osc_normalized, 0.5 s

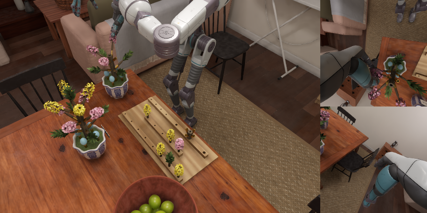R 469 -504 1114, 0 0 -100, 100 0 0, 119, tips 21 -14 152, 30 130 154, 6 130 155. L 512 -120 1124, 72 30 -63, 35 62 70, 20, tips 22 -29 153, 23 -84 155, 9 -55 83. Base. Camera 1083 948 1866, -42 -50 -76, -75 66 -1

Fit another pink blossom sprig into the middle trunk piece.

[0.000, 0.000, 0.000, 0.000, 0.000, 0.000, -1.00, 0.000, 0.000, 0.000, 0.000, 0.000, 0.000, 0.000, 0.000, 0.000, 0.062, 0.057, -0.082, 0.000, 0.000, 0.000, 0.92, 0.000, 0.000, 0.000, 0.000, 0.000, 0.000, 0.000, 0.000, 0.000, 0.000, 0.000, 0.000]
